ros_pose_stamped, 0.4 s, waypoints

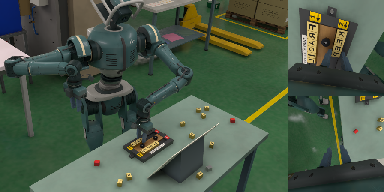R 291 -328 260, 0 1 -100, 95 33 0, 28. L 403 -21 39, -1 0 -100, -97 -26 1, 28. Base. Camera 1587 -788 1163, -72 46 -52, 51 86 6
right_pose: {position: {x: 0.2908, y: -0.3275, z: 0.2604}, orientation: {x: -0.581, y: -0.814, z: -0.003, w: 0.002}}
right_gripper: {position: 0.0282}
left_pose: {position: {x: 0.4026, y: -0.0212, z: 0.0392}, orientation: {x: 0.794, y: -0.608, z: -0.002, w: 0.003}}
left_gripper: {position: 0.0282}
base: {forward: 0.0000, left: 0.0000, turn_left: 0.000}

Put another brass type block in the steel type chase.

right_pose: {position: {x: 0.2910, y: -0.3275, z: 0.2603}, orientation: {x: -0.584, y: -0.812, z: -0.005, w: 0.004}}
left_pose: {position: {x: 0.3948, y: 0.0131, z: 0.0616}, orientation: {x: 0.796, y: -0.605, z: 0.002, w: 0.003}}
left_gripper: {position: 0.0386}
base: {forward: 0.0005, left: 0.0008, turn_left: 0.000}
